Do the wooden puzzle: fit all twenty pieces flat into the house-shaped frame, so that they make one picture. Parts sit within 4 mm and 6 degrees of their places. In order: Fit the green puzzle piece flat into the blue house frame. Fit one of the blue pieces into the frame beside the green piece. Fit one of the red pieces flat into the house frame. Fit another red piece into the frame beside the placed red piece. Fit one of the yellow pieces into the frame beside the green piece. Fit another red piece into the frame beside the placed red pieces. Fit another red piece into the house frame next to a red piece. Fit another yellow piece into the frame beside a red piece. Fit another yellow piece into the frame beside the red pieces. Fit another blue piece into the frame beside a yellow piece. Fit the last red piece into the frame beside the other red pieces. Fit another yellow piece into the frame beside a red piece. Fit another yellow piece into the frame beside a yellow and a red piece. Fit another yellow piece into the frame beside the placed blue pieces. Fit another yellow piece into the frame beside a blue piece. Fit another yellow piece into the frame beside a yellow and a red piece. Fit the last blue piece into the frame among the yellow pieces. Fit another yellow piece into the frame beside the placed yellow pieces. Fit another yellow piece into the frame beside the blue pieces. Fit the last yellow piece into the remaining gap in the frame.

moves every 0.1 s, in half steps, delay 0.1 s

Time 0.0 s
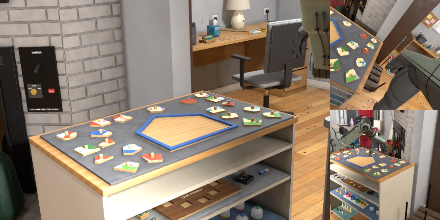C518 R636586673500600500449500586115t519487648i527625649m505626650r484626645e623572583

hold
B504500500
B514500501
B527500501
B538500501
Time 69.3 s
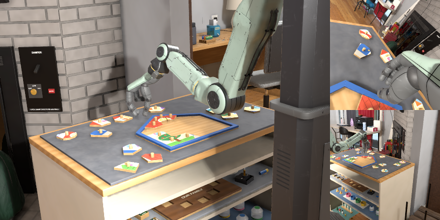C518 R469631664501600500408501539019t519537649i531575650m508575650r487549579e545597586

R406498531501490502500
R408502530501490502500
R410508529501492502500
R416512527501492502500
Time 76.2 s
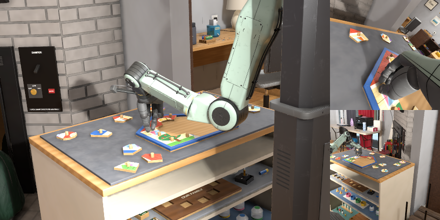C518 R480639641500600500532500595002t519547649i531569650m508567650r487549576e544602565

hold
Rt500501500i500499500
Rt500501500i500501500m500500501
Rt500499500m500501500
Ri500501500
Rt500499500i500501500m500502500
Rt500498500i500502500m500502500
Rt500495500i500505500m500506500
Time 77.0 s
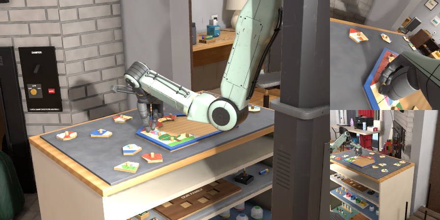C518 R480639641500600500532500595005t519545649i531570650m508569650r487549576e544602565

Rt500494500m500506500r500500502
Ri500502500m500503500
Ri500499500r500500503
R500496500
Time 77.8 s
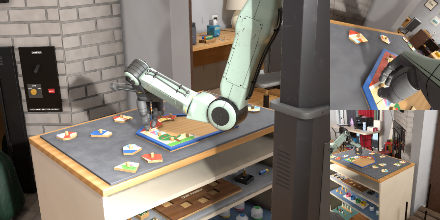C518 R480636641500600500532500595015t519539649i531573650m508574650r487549579e543602566

R477476502500496500500
R455484502500492500500
R435490502500486500500
R418492503500482500500
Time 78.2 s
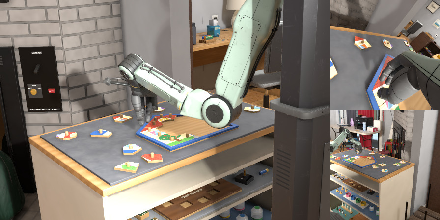C518 R473632642500600500528500596019t519537649i531575650m508575650r487549579e539601568

R410494505500480500500
R406496505501480502500
R404498506501480502500
R404500506501480502500
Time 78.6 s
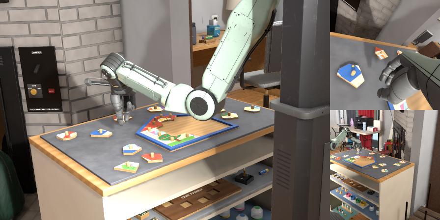C518 R452631643501600500513500599019t519537649i531575650m508575650r487549579e528596572

R404500506501480502500
R406500505501480502500
R406498505501478502500
R406502505501478502500
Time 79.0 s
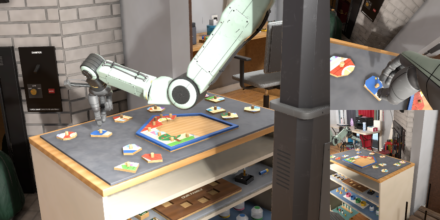C518 R431631644501600500497500600019t519537649i531575650m508575650r487549579e514587576

R406508505501480502500
R412512504501482502500
R423512504499484503500
R434512505499486503500
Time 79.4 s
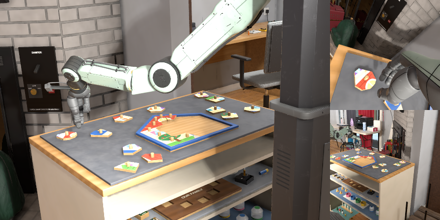C518 R411633644501600500483500598019t519537649i531575650m508575650r487549579e500575580

R450512505502488504500
R466512502502492504500
R485508500
R496502502
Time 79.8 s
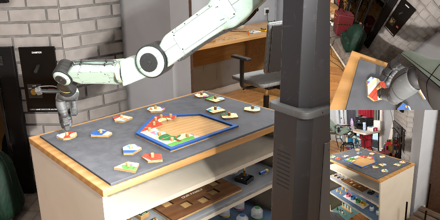C518 R401635645500600500475500597019t519537649i531575650m508575650r487549579e491563583

hold
R501500502500500500500
hold
hold
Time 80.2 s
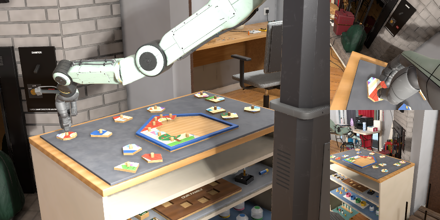C518 R401635645500600500475500597019t519537649i531575650m508575650r487549579e491563583

R500510500
R499520498t500504500i500497500m500497500
R501522497t500507500i500494500m500494500
R500518500i500494500
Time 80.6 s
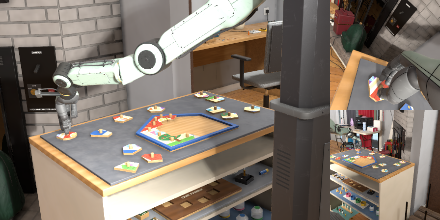C518 R401638645500600500475500597016t519539649i531574650m508574650r487549579e490561583

R500510500t500506500i500493500m500494500
R500502500t500506500i500493500m500494500
Rt500506499i500493499m500494499
Rt500503499i499498499m500498499
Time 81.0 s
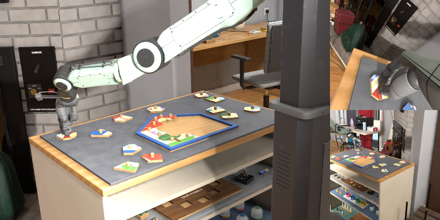C518 R401640645500600500475500597002t519545650i531566651m508567651r487549579e489560584

Rr500500498
Ri499499499r500500497
R501496502m500499499
R501490502r500500498
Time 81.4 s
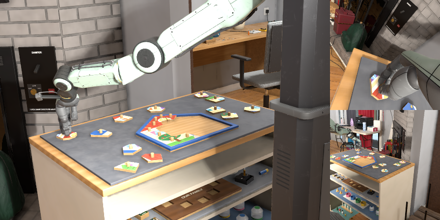C518 R401640645500600500475500597002t519545649i531566650m508567650r487549577e489560584

R500482500
R500476500
R500474500500494500500
R500474500500488500500
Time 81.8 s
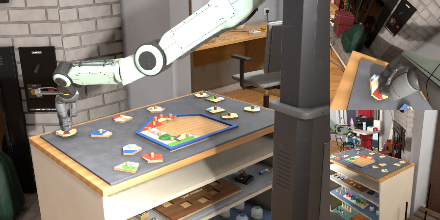C518 R401636645500600500475500597002t519545649i531566650m508567650r487549576e490562583

R500476500500480500500
R502480499500474500500
R503486501500470500500
R500492500500468500500
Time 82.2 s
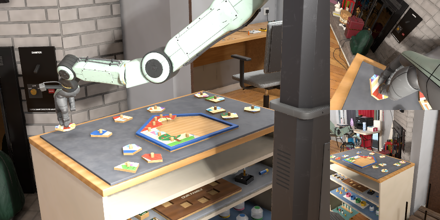C518 R401631645500600501459500591002t519545649i531566650m508567650r487549576e495568583

R500498500498468501500
R500500500498468501500
R501500502500468500500
R500500500500472500500
